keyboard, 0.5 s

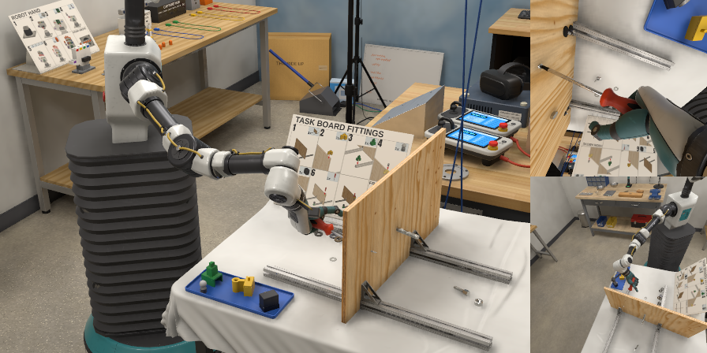R 131 938 1682, 73 25 64, -30 95 -2, 0, tips 53 16 119, 18 28 73, 5 34 69, -10 36 63, -24 37 53. Base. Camera 1853, -1 44 90, 100 3 0

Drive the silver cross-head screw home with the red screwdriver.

> d4 r15 s2 i8 e3 l9 ring 0 -1 0
